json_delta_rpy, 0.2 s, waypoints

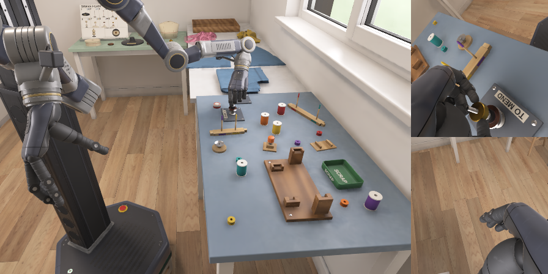R 347 -274 255, 52 20 -83, -15 -94 -32, 96, tips 15 -12 123, 21 106 124, 4 106 125, -13 107 122, -28 104 102. L 415 453 55, 0 0 -100, -11 99 0, 14, tips 17 -26 107, 17 -67 108, 6 -43 74, -10 -40 66, -21 -39 59. Base. Camera 704 -524 591, -32 76 -57, 92 39 -1

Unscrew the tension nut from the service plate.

{"right": {"position": {"x": 0.0, "y": -0.1, "z": -0.1}}, "left": {"position": {"x": 0.2, "y": 0.1, "z": 0.0}, "rotation": {"roll": -0.1, "pitch": 0.1, "yaw": 8.4}, "grip": 0.12, "thumb": {"thumb_x": 0.3, "thumb_y": 0.2, "thumb_z": -0.2}, "index": {"index_x": 0.9, "index_y": 4.8, "index_z": 0.0}, "middle": {"middle_x": 0.0, "middle_y": 0.0, "middle_z": 0.2}, "ring": {"ring_x": 0.0, "ring_y": 0.0, "ring_z": -0.4}, "little": {"little_x": 0.3, "little_y": -0.5, "little_z": -0.3}}, "base": {"forward": -0.1, "left": 0.2, "turn_left": 0.0}}
